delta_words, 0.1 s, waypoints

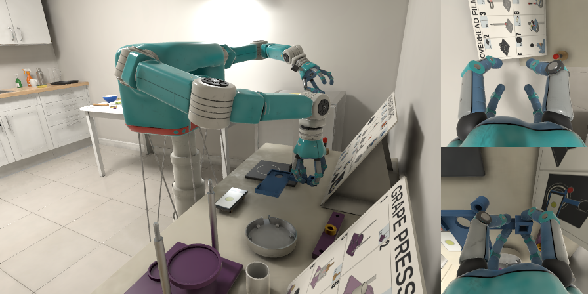R 230 367 705, -1 100 -1, 26 -1 -97, 25, tips 0 -16 120, 24 0 122, 0 22 122, -16 0 120. L 404 168 1114, 41 59 -69, -89 43 -15, 56, tips 0 34 123, 35 0 123, 0 -35 123, -35 0 123. Base. Camera 441, -2 34 94, 100 6 0

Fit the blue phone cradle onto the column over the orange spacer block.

R left 2 up 28 away 5 tipaway 0 close 15t500523484i460500469m501460467r533500473 L left 1 tipaway 0 open 1t500499500i500500500m500500500r500500500 B500500500
